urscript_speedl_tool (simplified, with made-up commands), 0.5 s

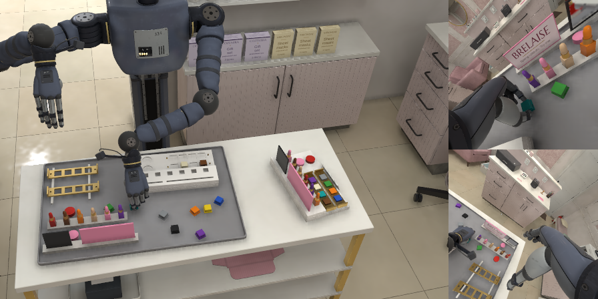R -445 1059 1193, 0 100 0, 22 0 -98, 96, tips 15 -12 123, 21 106 124, 4 106 125, -13 107 122, -28 104 102. L -246 1443 1155, 1 100 -5, -26 5 97, 11, tips 15 -27 125, 15 -64 126, 6 -43 74, -10 -40 66, -21 -39 60. Base. Camera 1468, 3 71 70, 100 -5 0

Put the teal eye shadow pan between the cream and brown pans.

right: speedl(in_tool([0.000, 0.000, 0.000, 0.00, 0.00, 0.00]), a=5)
right: rq_move(0)
right: set_thumb([0.000, 0.000, 0.000])
right: set_index([0.000, 0.000, 0.000])
right: set_middle([0.000, 0.000, 0.000])
right: set_ring([0.000, 0.000, 0.000])
right: set_little([0.000, 0.000, 0.000])
left: speedl(in_tool([-0.006, 0.002, -0.032, 0.00, 0.00, 0.00]), a=5)
left: rq_move(255)
left: set_thumb([0.002, -0.022, -0.006])
left: set_index([0.004, 0.023, -0.008])
left: set_middle([0.000, 0.000, -0.009])
left: set_ring([0.000, 0.000, -0.009])
left: set_little([0.001, -0.002, -0.008])
set_base([0.000, 0.000, 0.000])
